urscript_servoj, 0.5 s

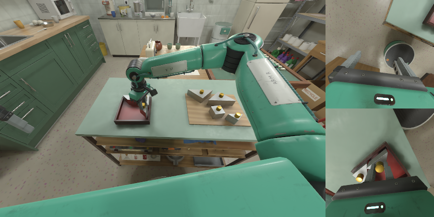R joints 101 13 -104 95 -80 77 28, 544 35 109, 0 1 -100, -79 61 0, 25. L joints 103 91 -79 127 -75 109 -141, 369 446 249, 0 0 -100, 0 -100 0, 110. Torso joints 547. Base. Camera 131 -10 554, 64 -10 -76, -15 -99 0
servoj([1.7643, 0.2264, -1.8232, 1.6660, -1.4048, 1.3401, 0.4864]) # right
rq_move(197) # right
servoj([1.8038, 1.5801, -1.3831, 2.2249, -1.3092, 1.9026, -2.4529]) # left
rq_move(0) # left
set_torso([0.547])
set_base([0.000, 0.000, 0.0000])

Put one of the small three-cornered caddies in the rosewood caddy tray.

servoj([1.7497, 0.2260, -1.8329, 1.6642, -1.4194, 1.3284, 0.4872]) # right
rq_move(255) # right
set_base([0.000, 0.000, -0.0001])
